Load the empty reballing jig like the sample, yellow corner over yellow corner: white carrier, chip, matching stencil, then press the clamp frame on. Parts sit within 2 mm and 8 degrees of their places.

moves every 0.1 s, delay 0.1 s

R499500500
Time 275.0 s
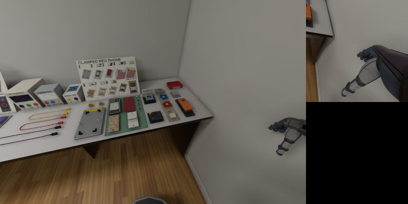C540 R600576294500600500554500584080t513490603i518589604m503590605r489590602l476588586e610529210 E533540

R499498500
R499493500e500494499
R499485500e500486499
R498479500e500480500
R498474500e500477499
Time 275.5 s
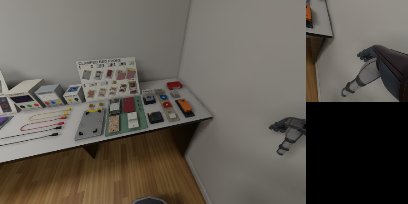C540 R600576294500600500554500584080t513490603i518589604m503590605r489590602l476588586e610529209 E533540

R499471500e500475499
R499473500e500476499
R499477500e500477500
R499477500e500477500
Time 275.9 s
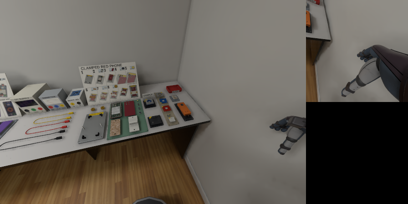C540 R600574294500600500554500584080t513490603i518589604m503590605r489590602l476588586e610529209 E533540

R499476500e500477500
R499475500e500477499
R499476500e500477499
R499476500e500477500
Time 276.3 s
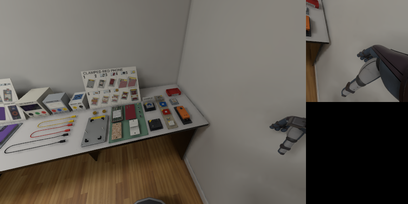C540 R601574294500600500554500584080t513490603i518589604m503590605r489590602l476588586e610529209 E533540

R498476501e500477500
R498478500e500479500
R498479500e500479499
R499482500e501480499
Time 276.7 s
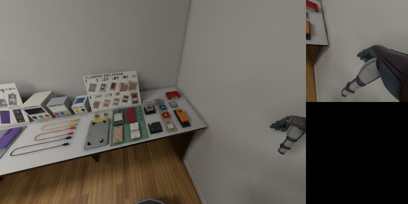C540 R600574294500600500554500584080t513490603i518589604m503590605r489590602l476588586e610529210 E533540

R499487500e501483500
hold
hold
hold
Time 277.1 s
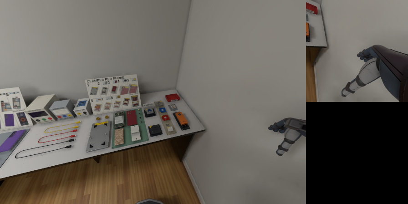C540 R601577294500600500554500584080t513490603i518589604m503590605r489590602l476588586e610530210 E533540

hold
hold
B501500501
B504503507
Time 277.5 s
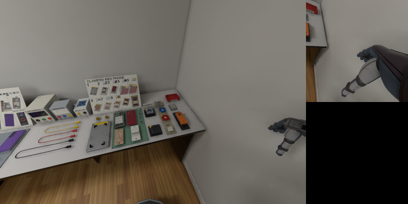C540 R600576294500600500554500584080t513490603i518589604m503590605r489590602l476588586e610530210 E533540

B510508519
B518513532
B525518544
B530523554
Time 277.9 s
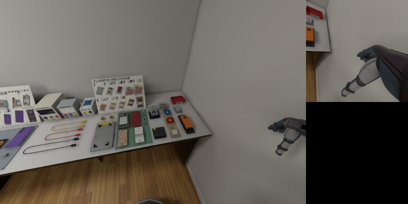C540 R600576294500600500554500584080t513490603i518589604m503590605r489590602l476588586e610530208 E533540

B535528562
B537530568
R498499501 B539532573
B541533576
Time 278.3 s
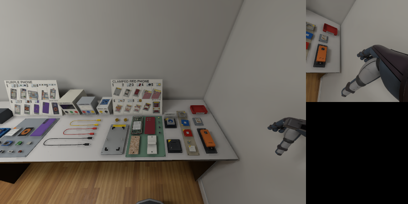C540 R600576294500600500554500584080t513490603i518589604m503590605r489590602l476588586e609529204 E533540

B542533576
B540532573
B537530568
B534527562
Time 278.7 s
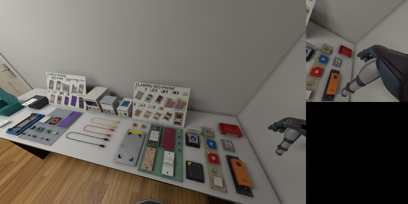C540 R600577294500600500554501584080t513490603i518589604m503590605r489590602l476588586e609529203 E533540

B529523554
B524518544
B519514534
B511508520
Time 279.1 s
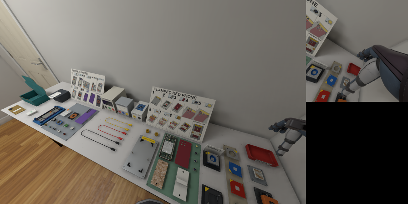C540 R600576293500600500554500584080t513490603i518589604m503590605r489590602l476588586e610529206 E533540

B504503508
hold
hold
hold
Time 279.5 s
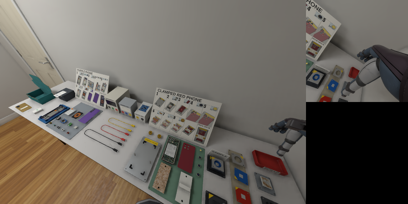C540 R601576293500600500554500584080t513490603i518589604m503590605r489590602l476588586e610530209 E533540

hold
hold
hold
hold
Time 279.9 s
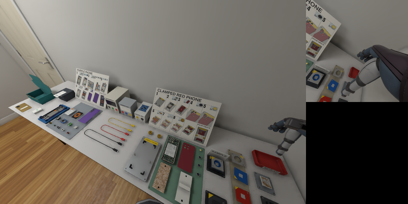C540 R600576294500600500554500584080t513490603i518589604m503590605r489590602l476588586e610529209 E533540

E498500
E484501
E456503
E422505
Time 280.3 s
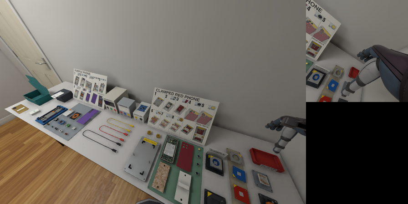C540 R598576297500600500551500586080t513490603i518589604m503590605r489590602l476588586e611529213 E531541

E391507
E369508
E359508
E363508
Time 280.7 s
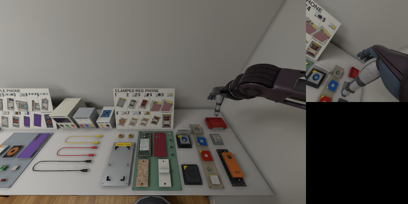C542 R557576334500600500507500600080t513490603i518589604m503590605r489590602l476588586e606529265 E504542

E378507
E406506
E442504
hold
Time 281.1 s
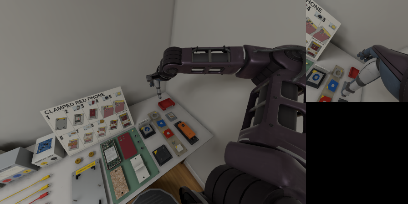C544 R499575348500600500458500591080t513490603i518589604m503590605r489590602l476588586e575528311 E475544

hold
hold
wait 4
Ri499500500m500496500r500499500
Ri498500500m500476497r500485501l500495502
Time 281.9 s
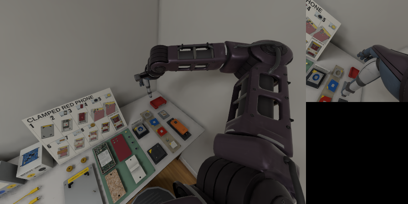C544 R491575348500600500452500588080t513490603i518589604m503590605r489590602l476588586e569528316 E472544

Ri496500500m501455480r500459492l503472506
Ri496500500m502456466r502448467l506450491
Rm501475463r502464458l505453466
Rr501487465l502475462
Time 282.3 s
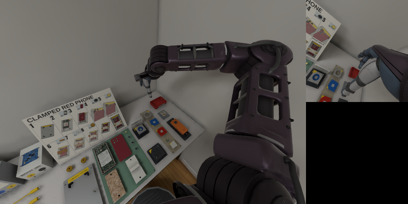C544 R491575348500600500452500588065t513490603i514589604m504545586r490547591l480557590e570528316 E472544

Rr501499484l501497475
Rm500499497l500502493
R499501499t500504501i500496501r500500498l501501497
R500508504500495500500t500509499i500490496
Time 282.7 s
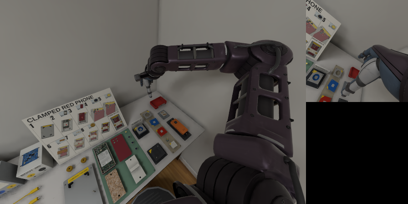C544 R491575348500600500452500588060t513489603i513588604m505537563r492534557l482533552e570528316 E472544

R500517509499490500500t500512494i500488491r500500499
R502526514498485501500t500513488i500490487l500500499
R502533515497481501500t500512488i500493489
R504536513497479501500t500509498i500493499m500500499r500500499l500500499
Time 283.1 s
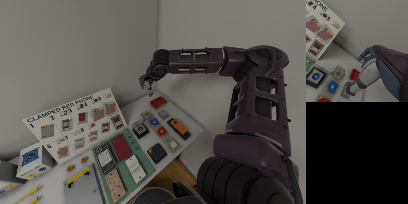C544 R491581351500600498442501581038t513504598i513573597m505536562r492534556l482533550e571532317 E472544

R506537509497479501500t500500499i500498498m500501500r499500500
R510537504498479501500t500504499i501496499m501500500r499500500
R513536500498479501500t501516495i502485494m500500498r500500498l500500498e508516498
R516534494498479501500t500500497i500501499m500500501r501500500l500500501
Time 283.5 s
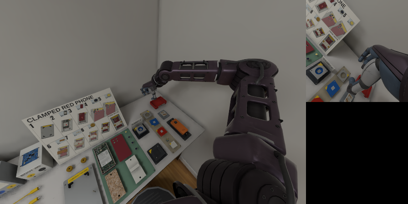C544 R494596355500600493421504561029t513510593i513567592m505537562r491534555l482533550e573541317 E472544

R519533489498479501500m500500501l500500501
R521529483497479501500
R522526480497479500500
R522523476497479500500
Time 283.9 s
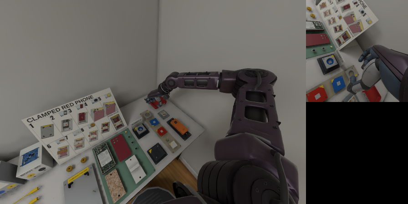C544 R501609352500599490407504537028t513511591i513567591m505537562r492534555l482533550e578547316 E472544

R522520474498479501500
R523518472497478501500
R523515471497478501500
R523513471497479500500
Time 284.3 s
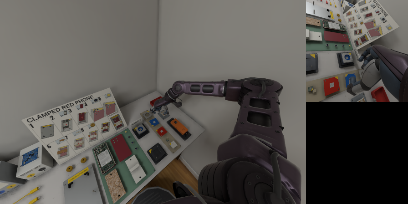C544 R511617342503599487400504508029t513511591i513568591m505537562r492534555l482533550e583552312 E472544

R523512470497479500500
R523511469497479500500
R523510468497478501500
R522508468497479501500
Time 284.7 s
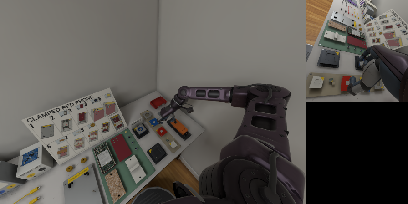C544 R520622331506599484402503479029t513511591i513568591m505537562r492534555l482533550e588555307 E472544

R521507468497479501500
R519506472497482500500
R516505477498485500500
R509503486499491500500
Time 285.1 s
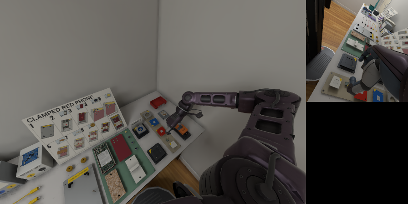C544 R529626319510598483412500453029t513511591i513568591m505537562r492534555l482533550e592556303 E472544

R503501493499496500500
hold
hold
hold
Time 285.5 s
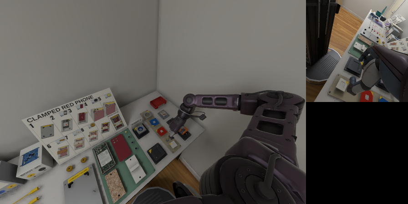C544 R532626315511598482416499445029t513511591i513568591m505537562r492534555l482533550e593557302 E472544

hold
hold
hold
R498499499
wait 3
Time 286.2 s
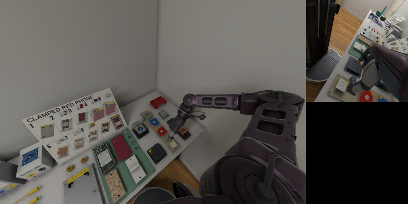C544 R532626315511598482416499446029t513511591i513568591m505537562r492534555l482533550e593557302 E472544

R500510501e497499505
R500523502e491502510
R499538504e485506516
R499547505500499499500
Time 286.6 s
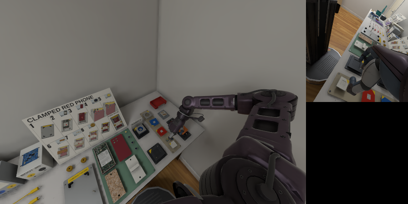C544 R532632316511598482416499446029t513511591i513568591m505537562r492534555l482533550e591557304 E472544

R500544504
R500533502
R500517499
hold
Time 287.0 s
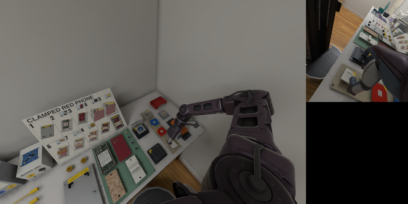C544 R532648317512598482416500445029t513511591i513568591m505537562r492534555l482533550e584562310 E472544

R499500499
hold
hold
hold
R499508499
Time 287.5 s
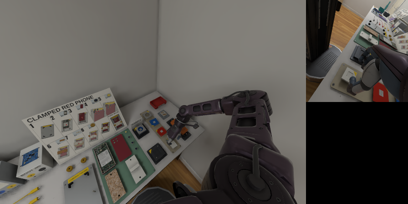C544 R532649317512598482416500445029t513511591i513568591m505537562r492534555l482533550e583562311 E472544

R499516499
R499522500
R499523500
R500519499
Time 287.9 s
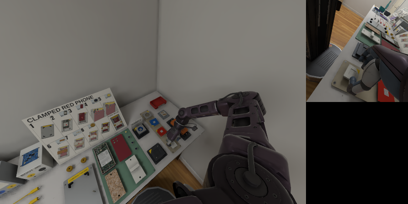C544 R532655317512598482416500445029t513511591i513568591m505537562r492534555l482533550e581565312 E472544

R500512499
hold
hold
R499500499
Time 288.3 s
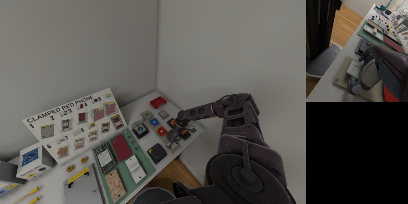C544 R532660317512598482416500445029t513511591i513568591m505537562r492534555l482533550e579568313 E472544

Rt500505500i500495500
hold
Ri500495500
Rt501503500i501495500
Ri501495500
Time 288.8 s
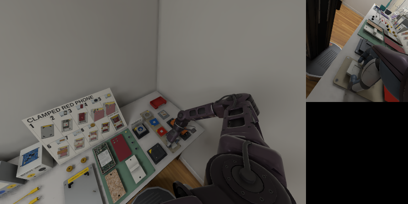C544 R532660317512598482416500445021t513515591i514562591m505537562r492534555l482533550e579568313 E472544

Ri500495500
Rt499499500i500499500
Rt499503499i500497499m500500498r500500499l500500499
Rm500500497r500500498l501500498
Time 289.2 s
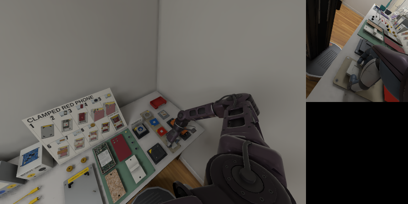C544 R532660317512598482416500445020t514515591i514559591m505537562r492534555l482533550e579568313 E472544

Rt500506498i501494498r500500497
Rt500506498i501493498m500500497l501500498
Rt500507498i501492497r500500498l500500498
Ri501491497m500500497r500500498l500500498
R499499499
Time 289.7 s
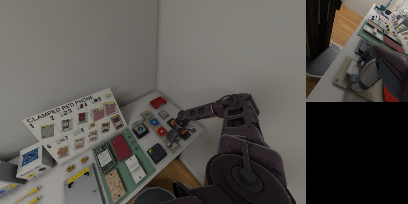C544 R532660317512598482416500445019t514516591i514560592m505537558r492534552l482533547e579568313 E472544

R499495499t501509497i502490496m500500497r499500498l500500498
R497490499
R488485495501499500500t500506498i501492498m500500498r500501498l500501498
R476484489501498500500t500503499i501494499m500501498
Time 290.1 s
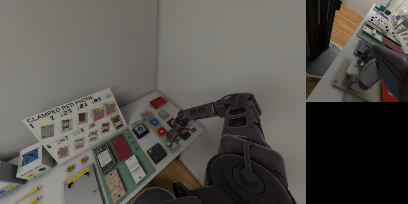C544 R531657317512598482417500445019t514516591i514560592m506537555r492534549l482533545e580567313 E472544

R463489484500497500500m500501499r500501499
R454495480499497500500r500501500l500501500
R451500479500497500500m500500501
R455503481500497500500
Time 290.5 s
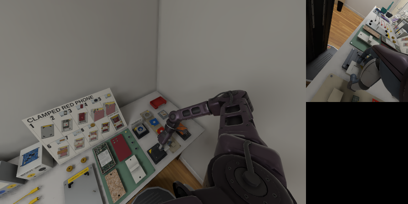C544 R516654310513598483419500442020t514516591i515560592m506538553r492535548l482534544e575567316 E472544

R470508487t499505498i500494497e475508512
R485511493500499501500t499504498r499501499
R496509497r499500500
Ri501494498
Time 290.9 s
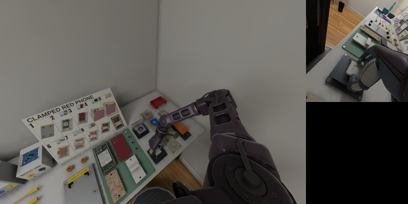C544 R506657306513598483420500440020t514516591i514560592m505538554r491536548l482535544e566570321 E472544

hold
hold
R499500500495500496500
R499500500490499494500
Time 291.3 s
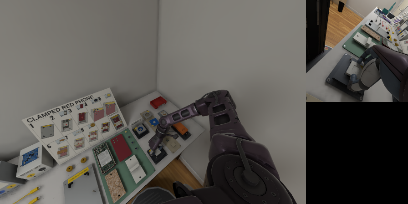C544 R506657306513598483420500440020t514516591i514560592m505538554r491535548l482535544e565570321 E472544

R499500500491499495500
hold
R500500499
hold
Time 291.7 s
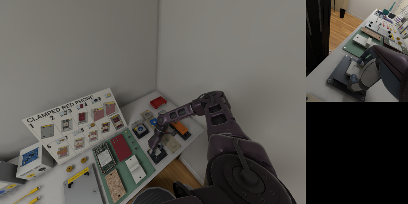C544 R506657306518595474421498439020t514516591i514560592m505538554r491535548l482535544e562572322 E472544

hold
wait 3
R499500499500499500500
R499501499
R499502499
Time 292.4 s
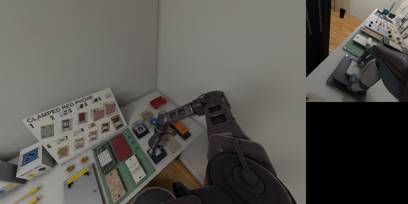C544 R506657306518595474421498439020t514516591i514560592m505538554r491535548l482535544e562572322 E472544

R500504500
R500505500
hold
R499502499
